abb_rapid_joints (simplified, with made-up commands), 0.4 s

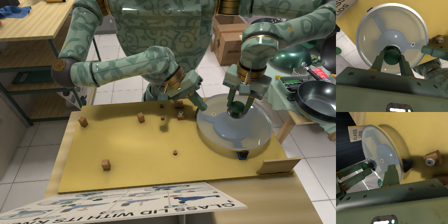R joints 79 12 -84 115 -152 70 -79, 410 149 87, 22 68 -70, -20 -67 -71, 0. L joints 112 59 -98 122 128 -106 63, 440 250 123, 0 0 -100, -55 -83 0, 40. Torso joints 235. Base. Camera 885 71 573, -67 -5 -74, -6 100 -2
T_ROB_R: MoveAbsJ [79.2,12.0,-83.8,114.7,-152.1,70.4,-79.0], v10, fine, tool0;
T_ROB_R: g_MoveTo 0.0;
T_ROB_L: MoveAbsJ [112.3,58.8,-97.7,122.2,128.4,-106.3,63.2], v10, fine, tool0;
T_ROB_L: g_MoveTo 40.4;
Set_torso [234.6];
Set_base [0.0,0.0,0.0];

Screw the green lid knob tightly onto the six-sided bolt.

T_ROB_R: MoveAbsJ [79.1,11.9,-84.1,114.1,-151.8,70.6,-79.3], v10, fine, tool0;
T_ROB_R: g_MoveTo 0.4;
T_ROB_L: MoveAbsJ [105.5,59.1,-89.5,122.2,129.3,-112.0,15.8], v100, fine, tool0;
T_ROB_L: g_MoveTo 30.6;
Set_base [0.1,-0.1,0.0];
